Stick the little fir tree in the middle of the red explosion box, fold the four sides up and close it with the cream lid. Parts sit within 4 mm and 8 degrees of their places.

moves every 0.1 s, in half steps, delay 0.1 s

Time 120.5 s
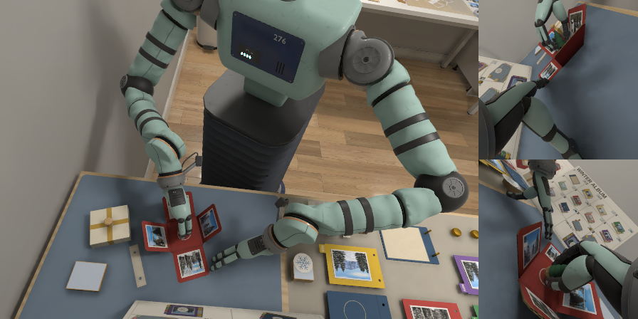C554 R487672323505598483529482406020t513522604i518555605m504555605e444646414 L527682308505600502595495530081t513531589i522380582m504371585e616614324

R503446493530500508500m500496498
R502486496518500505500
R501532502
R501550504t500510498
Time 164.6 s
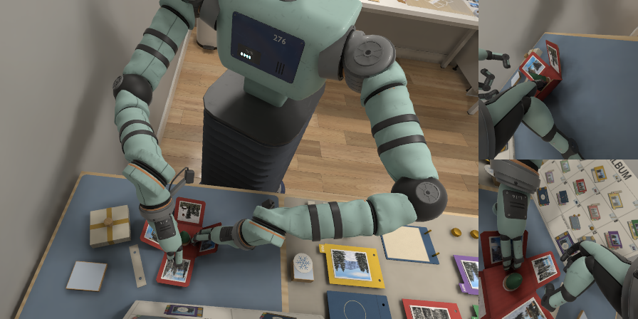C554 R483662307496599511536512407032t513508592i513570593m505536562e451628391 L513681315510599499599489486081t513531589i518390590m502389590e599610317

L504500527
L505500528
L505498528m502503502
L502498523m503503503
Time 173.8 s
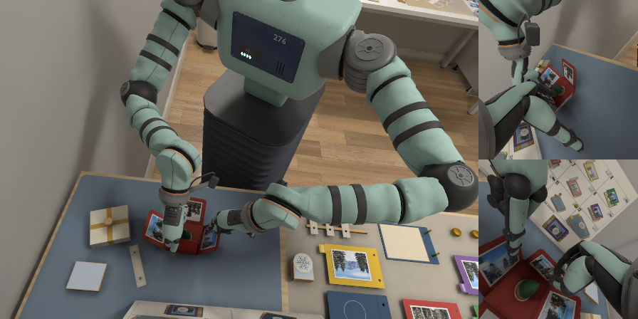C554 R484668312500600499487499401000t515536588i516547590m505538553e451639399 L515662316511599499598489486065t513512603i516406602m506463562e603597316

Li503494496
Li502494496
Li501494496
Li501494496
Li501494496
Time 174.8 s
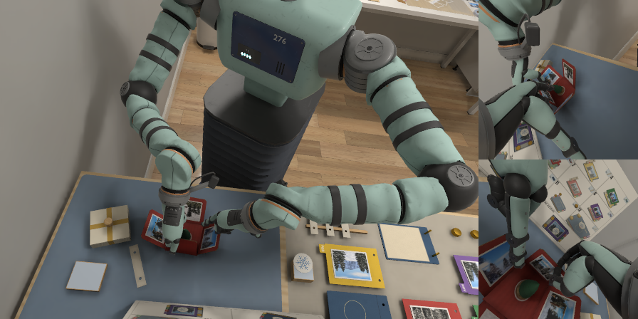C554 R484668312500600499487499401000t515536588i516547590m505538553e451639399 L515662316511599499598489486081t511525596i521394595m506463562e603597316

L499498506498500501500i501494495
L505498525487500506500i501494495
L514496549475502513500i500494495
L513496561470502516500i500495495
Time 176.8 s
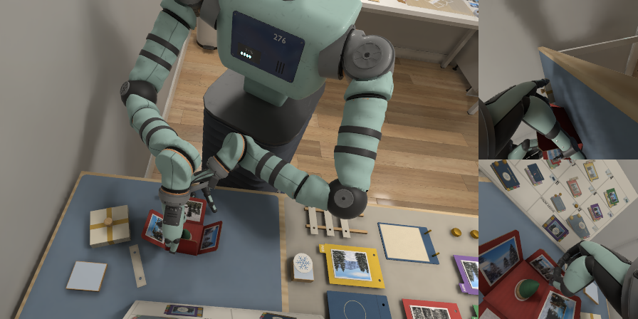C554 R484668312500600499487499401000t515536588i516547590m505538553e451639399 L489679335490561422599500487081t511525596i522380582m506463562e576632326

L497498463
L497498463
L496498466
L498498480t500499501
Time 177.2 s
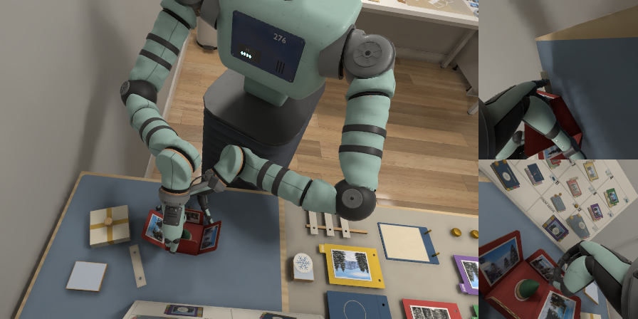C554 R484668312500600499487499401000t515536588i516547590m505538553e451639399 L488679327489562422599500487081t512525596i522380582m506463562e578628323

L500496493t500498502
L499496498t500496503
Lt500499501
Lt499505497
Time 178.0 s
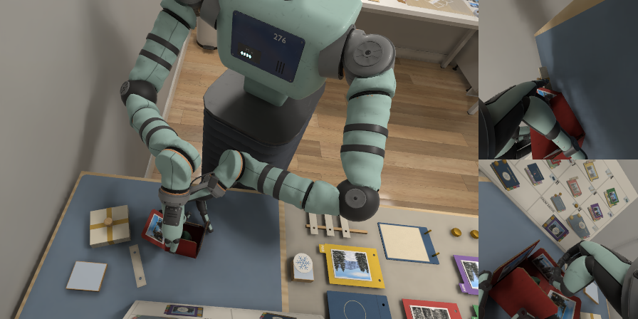C554 R484668312500600499487499401000t516536589i516547590m505538553e451639399 L488679325489562422599500486081t512525597i522380582m506463562e578627323

L506498498500510500500
L505498497500510500500
hold
L502498499t499498501
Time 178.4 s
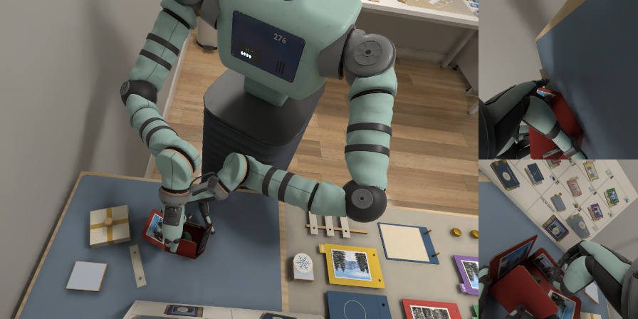C554 R484668312500600499487499401000t516536589i516547590m505538553e451639399 L489679324483561423598500479081t513526595i522380582m506463562e580624321

hold
hold
Lt500483508i497507508
Lt500481509i491534523
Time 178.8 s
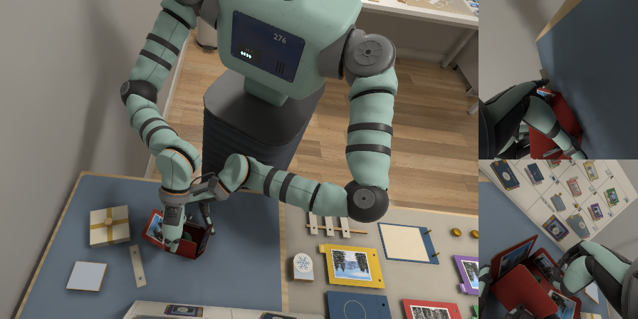C554 R484668312500600499487499401000t516536589i516547590m505538553e451639399 L489679324484562423598500479081t513523598i522381584m506463562e580624321

Li491534522
Lt499495502
Lt499496501i498508503
Rt500508495i501494497 Lt499491502i500505501m500500498
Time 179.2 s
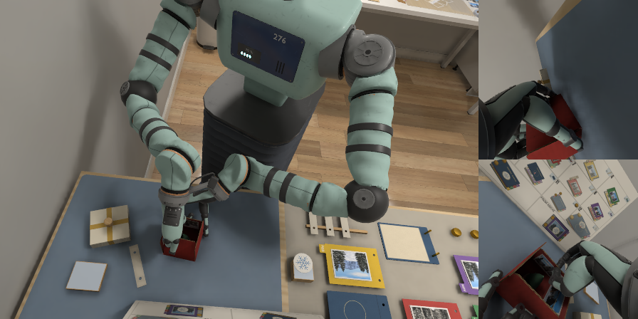C554 R484669312500600499487499401000t516535589i516547590m505538553e451639399 L489679324483562423598500479060t513510603i513412604m506463562e580624321

Lm500500497
Lt499488502i500508502
Lt499488502i501508502m500500497
Lt499487502i501509503
Lt499486502i501510503m500500497
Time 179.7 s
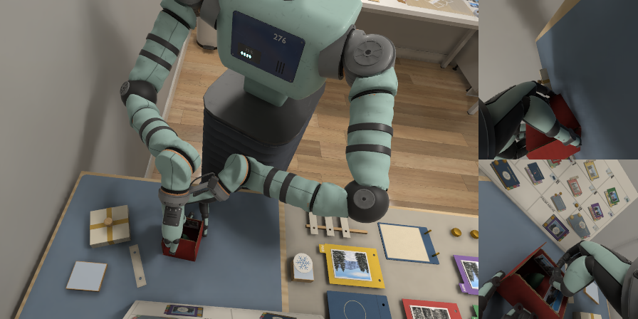C554 R484669312500600499487499401000t515536589i516547590m505538553e451639399 L489679324483562423598500479054t512505605i513413604m506463559e581624321

Rt500506497i501495498 Lt498485502i500511503
R501498502t500502499i500498499 Lt498484502m500500498
R501496502t500499500i500501500 Lt499483502i501513503m500500498
Ri500501500
Rt500498500i500502500 Lt499482502i501515503m500500498
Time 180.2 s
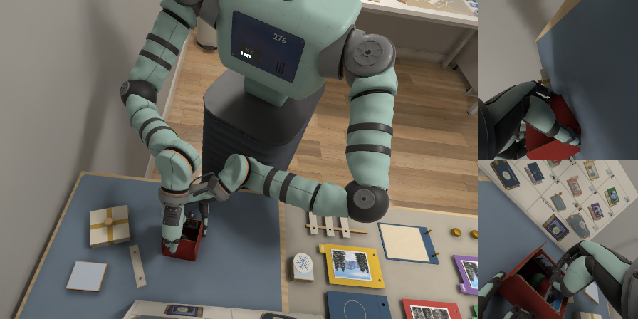C554 R484669312500600499487499401000t515535589i515548590m505538553e451639399 L489679324483562423598500479054t512504605i514413604m506463555e581624321

Rt500497500i500502500 Lt499480502
R499492503t500492500i499506500m500500501
R499476503t499487501i498511500m500499505 L499500503
R498456504t499485502i498513501e491482487 L498502501t501482502i500517504m500499499
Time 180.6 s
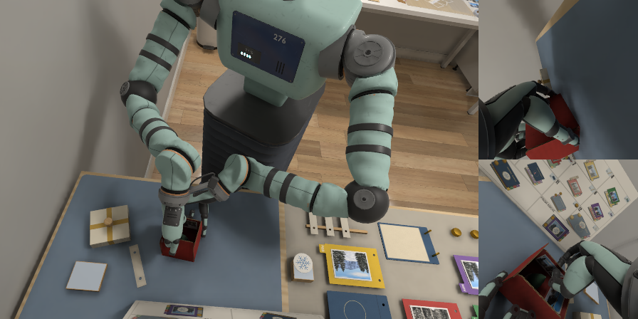C554 R484668312500600500487500401001t515531589i515551590m505538553e451639399 L489679324483562423598500479053t510503605i514412604m506463554e581624321

R486440507i499509501m500500505 Le493494497
R467434513t499493501m500500505 L501502502
R438454523502502499500t500497499i500501500
R412482534502506499500t500498499m500499503 L500502500
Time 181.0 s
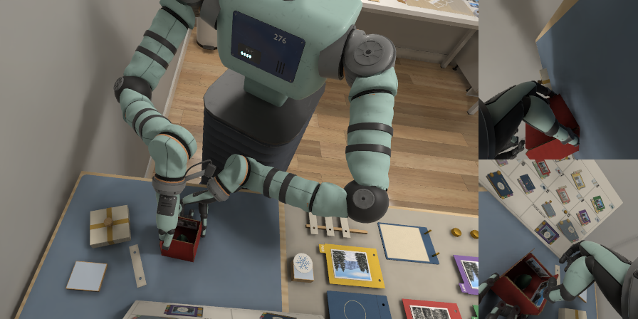C554 R479655314500600499487499401022t514516591i514564591m505537560e445635400 L489679324483561423598501479054t510503605i513411604m506462553e580624321

R400496535500506500500
R398500532501504502500
R397502527501504502500 Lt503481502i501517504
R401508522500504500500
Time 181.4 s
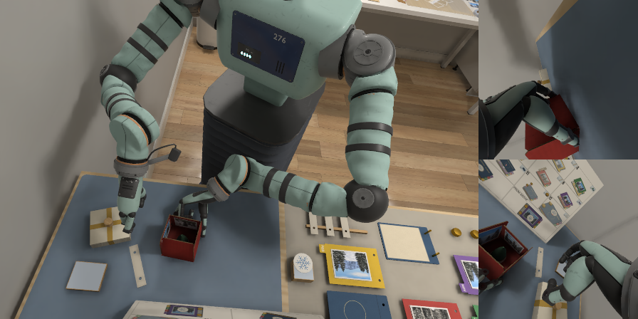C554 R457655321500600500483500401022t514515590i514564591m505536562e433634411 L489679324483562423598501479054t510503605i513412604m506462553e580624321

R424528516500504500500
R454542510
R479530505
hold
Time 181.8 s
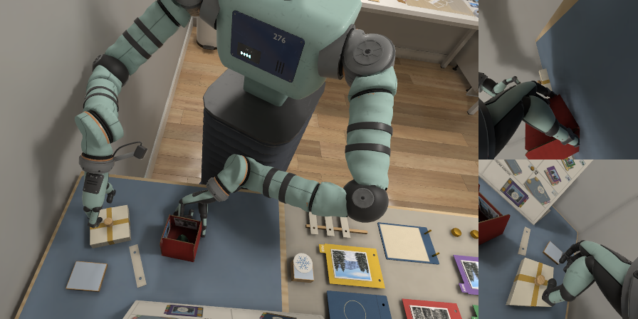C554 R442662324500600500481500402022t514515590i514564591m505536562e430636417 L489679324483561423598501479054t510504605i513412604m506462553e580624321

hold
hold
R501498502
R500502500
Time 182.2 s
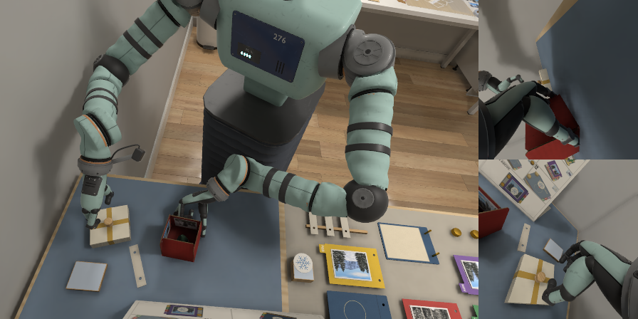C554 R442662324500600500481500402022t514515590i514564591m505536562e430636417 L489679324483561423598501479054t510504605i513412604m506462553e580624321

R501520497
R501540497
R501546497
R500540500
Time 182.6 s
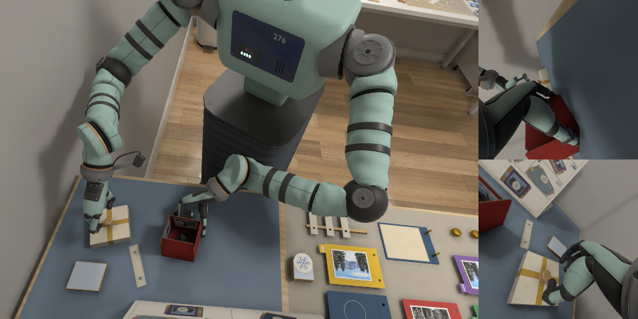C554 R442670323500600500481500402022t514515590i514564591m505536562e432638418 L489679324483561423598500479054t510504605i513412604m506462553e580624321

R501530502
R501520502
R501510502
hold
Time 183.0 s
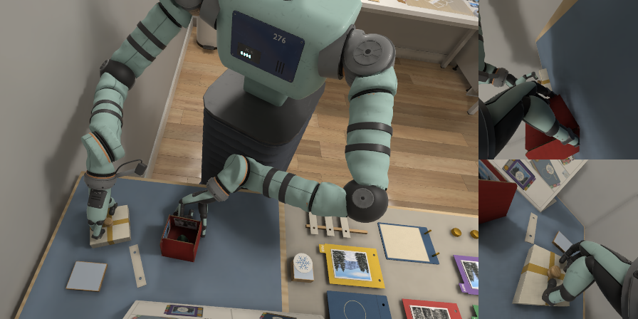C554 R441675323500600500481500402022t514515590i514564591m505536562e433640419 L489679324483561423598500479054t510504605i513412604m506462553e580624321

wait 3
Rt500502500i500497500
Rt500504500i500495500
hold
Rt500504500i500495500
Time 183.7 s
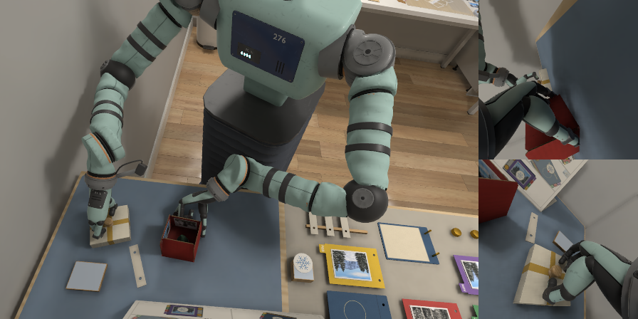C554 R442675323500600500481500402018t514518590i514560591m505536562e433640419 L489679324483561423598500479054t510504605i513412604m506462553e580624321

Ri500495500
Rt500502500i500495500
Rt501502500i501495500
Rt501503500i501495500
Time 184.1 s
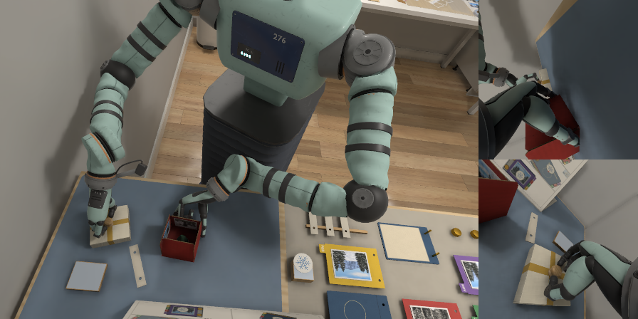C554 R442675323500600500481500402011t514521590i515554592m505536562e433640419 L489679324483561423598500479054t510504605i513412604m506462553e580624321

Rt501503500i501495500
Rt500504500i500495500
Rt500500499i500499499
Rt500502499i501497498m500500499
Rt500505498i501495497m500500497
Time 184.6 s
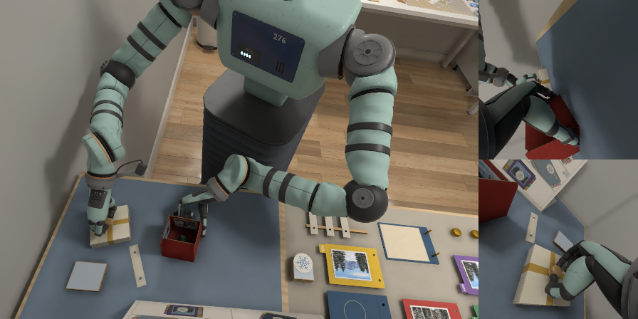C554 R442675323500600500481500402008t515523591i515551592m505536562e433640419 L489679324483561423598500479054t510504605i513412604m506462553e580624321

hold
R500494500t500506498i501493497m500500497
R500476500m500500497
R501456502
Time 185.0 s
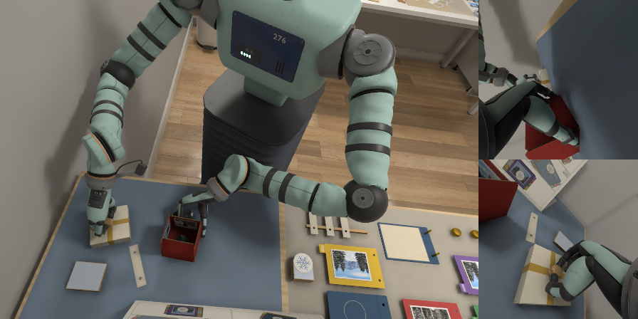C554 R441675323500600500481500402007t515524591i515551592m506536559e433640418 L489679324483561423598500479054t510504605i513412604m506462553e580624321

R503430501m500500497
R506410501500502500500
R519416499500506500500
R540434494501510502500m500500498
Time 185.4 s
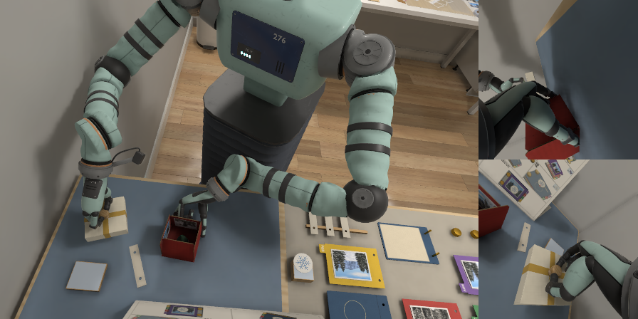C554 R442659323500600499480499402007t515524591i515551592m506536555e430634415 L489679324483561423598500479054t510504605i513412604m506462553e580624321

R564462490503518501500
R584486488502524499500
R595496486500526500500m500501499
R596498484500526500500
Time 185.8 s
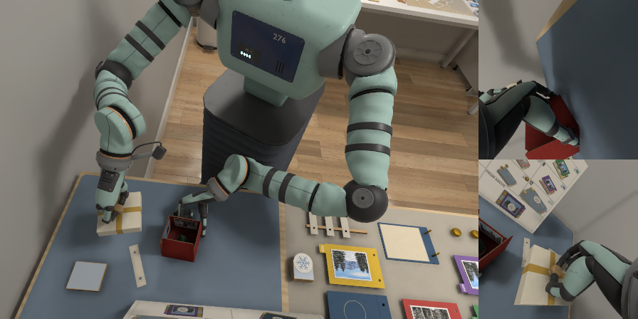C554 R455653321500600500468500405007t515524591i515551592m506537554e436634408 L489679324483561423598500479054t510504605i513412604m506462553e580624321

R595500486500526500500
R593500487498526501500
R593500487498526501500e560486449
R586498487500524500500e541466450
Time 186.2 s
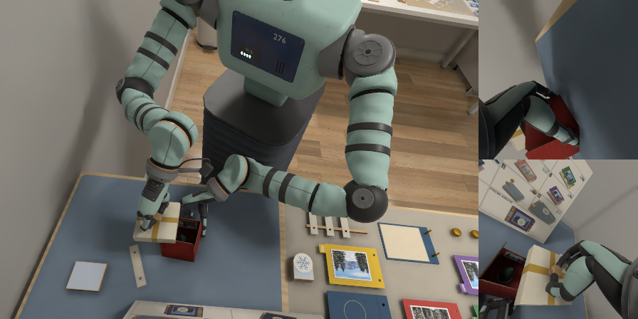C554 R476653318500600500449500414007t514524591i515551592m506537553e451637397 L489679324483561423598500479054t510504605i513412604m506462553e580624321

R550498492500514500500e523474467
R516496499e506490488
Re499498498
R498496504
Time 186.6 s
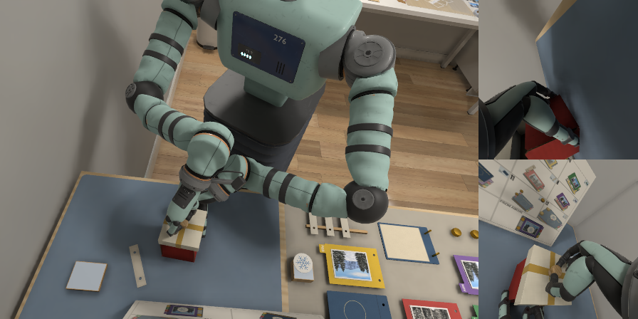C554 R488653316499600500440500420007t514524591i515551592m506537553e457632390 L489679324483561423598501479054t510503605i513412604m506462553e580624321

hold
R497500502499502498500
R493504500498502497500
R493506500497500495500
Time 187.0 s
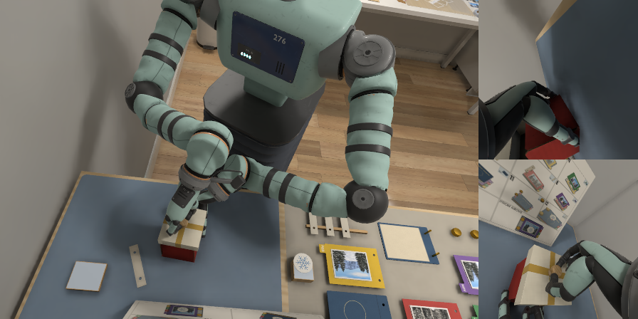C554 R487654316500600500440500420007t514524591i515551592m506537553e457633391 L489679324483561423598501479054t510503605i513412604m506462553e580624321

R493506500
R496512501499500498500
R498518501
R499522503
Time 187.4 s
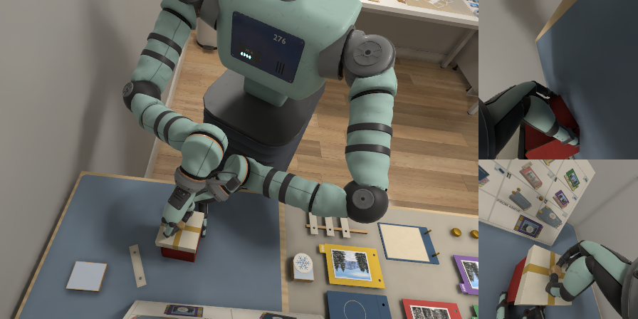C554 R486656315502600498440500420007t514524591i515551592m506537553e455633392 L489679324483561423598500479054t510503605i513412604m506462553e580624321

R499526503
R499522503
R499514503
hold
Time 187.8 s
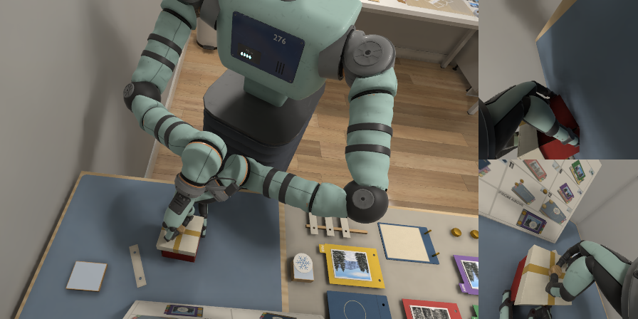C554 R486662315502600498439500420007t514524591i515551592m506537553e455635394 L489679324483561423598500479054t510503605i513412604m506462553e580624321

hold
L501500502t502486502i501512503
L501498502t500495501i500504501
Lt500501500i500499500
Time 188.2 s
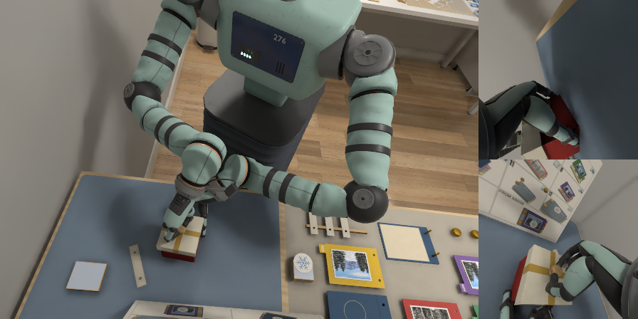C554 R486662315502600498439500420007t515525590i515551592m506537553e455635394 L489679324483562423598500479055t510504605i513412604m506462553e580624321

Lt500501500i500499500
Lt500501500i500499500
L501496504t500501500
L503492522
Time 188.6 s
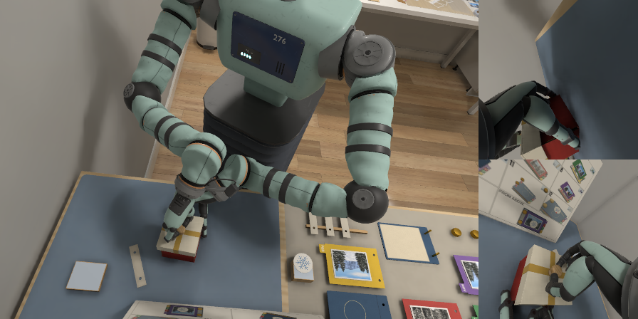C554 R486662315502600498439500420007t515525590i515551592m506537553e455635394 L489679324483562423598500479058t510506604i513410603m506462553e580624321

R499502503 L511488544
L521476558t501502500m500501503
L533462565t502503499m500501506e512510506
L541450566m500502506e515508504
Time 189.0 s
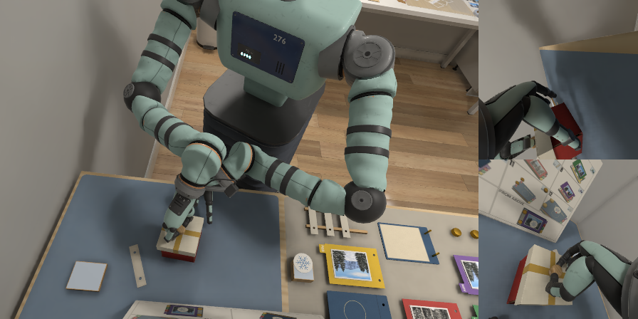C554 R486662315502600498439500420007t515525590i515551592m506537553e455635394 L494675335483562423598500479059t511509604i513411604m506463556e582627323

L544446564t502502500m500500505
L530464540m500500504
hold
hold
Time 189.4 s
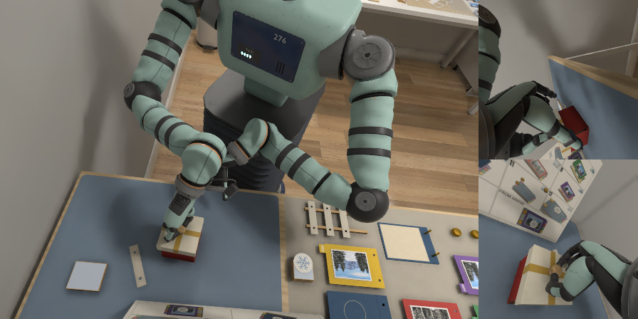C554 R486662315502600498439500420007t515525590i515551592m506537553e455635394 L500667344483562423598500479060t512510603i513411604m506463561e584630324

hold
R499500503t501504499i501495498
R499498503t500501499i500498499
Rt500499500i500501500
Rt500498500i500501500
Rt500498500i500502500
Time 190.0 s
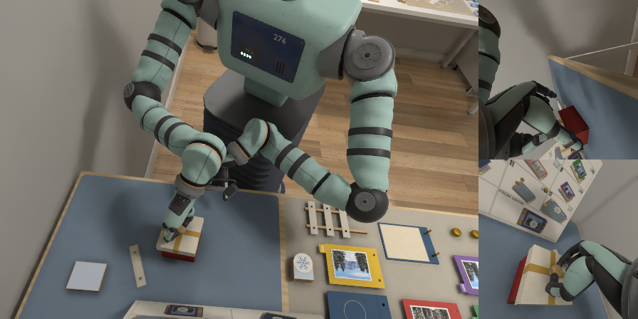C554 R486662315502600498439500420009t515524590i515552592m506537553e455635394 L500668344483562423598500479061t513510603i513411604m506463562e584630324

Rt500497500i500502500
Rt499494501i499507500m500500501
R501494502t498490500i498512499m500499505
R501480502m500499506
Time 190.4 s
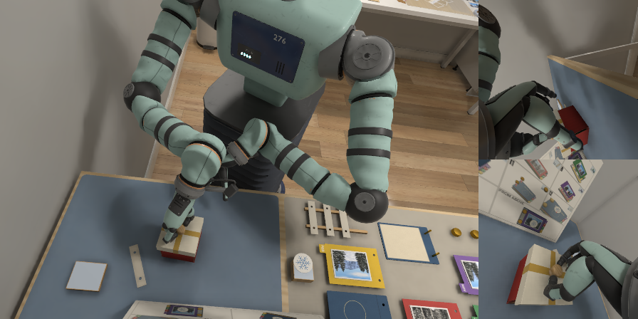C554 R486663315502600498439500420016t514519591i515557592m506537554e455635394 L500668344483562423598500479061t513510603i513411604m506463562e584630324

R499462503t499496500i499507500m500499506e496486491
R495440503t500499500m500500504e481466484
R488424504m500500503e476456480
R471422508e475464488
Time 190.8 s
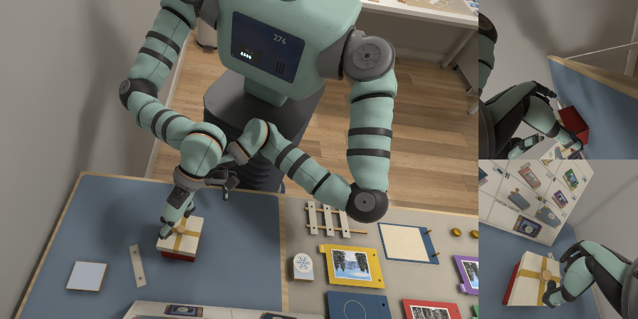C554 R485651315502600498439500420026t513513591i513566592m506536561e452629391 L500667344483562423598500479061t513510603i513411604m506463562e584630324

R456428511
R469456507
R489484505
R499496503
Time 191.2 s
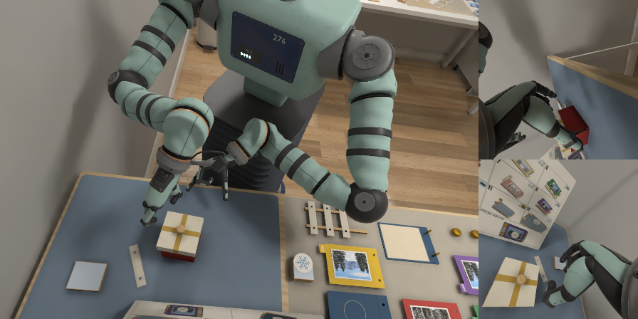C554 R478641317503600498440500420026t513513591i513566592m506536562e448626390 L500668344483562423598500479061t513510603i513411604m506463562e584630324

hold
hold
hold
R499496503
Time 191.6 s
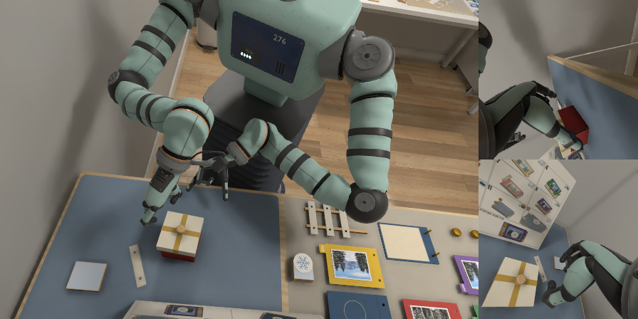C554 R478641316502600498439500420026t513513591i513566592m506536562e448626390 L500668344483562423598500479061t513510603i513411604m506463562e584630324

hold
hold
hold
hold
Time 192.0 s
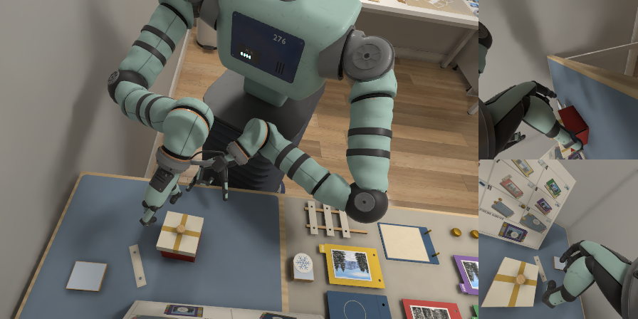C554 R478641316502600498439500420026t513513591i513566592m506536562e448626390 L500668344483562423598500479061t513510603i513411604m506463562e584630324

hold
hold
hold
hold
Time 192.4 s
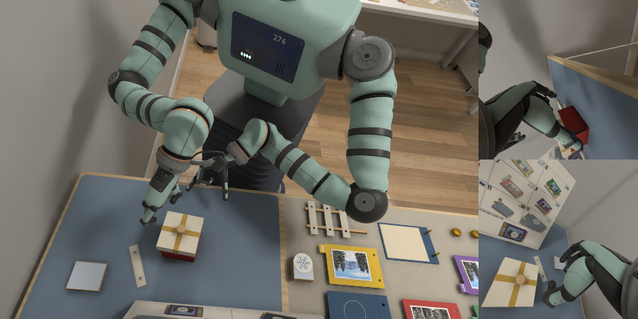C554 R478641316502600498439500420026t513513591i513566592m506536562e448626390 L500668344483562423598500479061t513510603i513411604m506463562e584630324

done
